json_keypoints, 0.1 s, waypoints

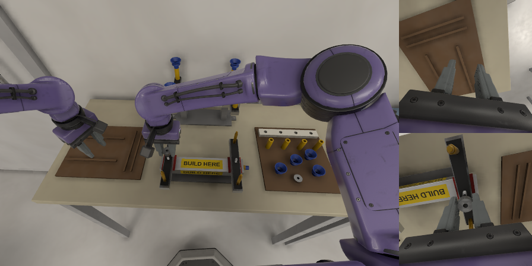R 443 81 962, 0 0 -100, 10 100 0, 27. L 456 301 981, 0 0 -100, -84 54 0, 37. Base. Camera 125 -4 1464, 61 -3 -79, -5 -100 0
{"right": {"points": [443.6, 80.9, 1082.3, 441.1, 57.7, 962.3, 445.6, 104.3, 962.4]}, "left": {"points": [455.8, 300.7, 1101.3, 431.7, 316.0, 981.3, 480.2, 285.2, 981.4]}, "base": [0.0, 0.0, 0.000]}

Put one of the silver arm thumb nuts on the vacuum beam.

{"right": {"points": [440.6, 80.8, 1080.9, 439.4, 71.2, 960.9, 441.2, 91.1, 961.0]}, "left": {"points": [456.4, 300.6, 1101.7, 432.3, 315.8, 981.6, 480.8, 285.1, 981.7]}}
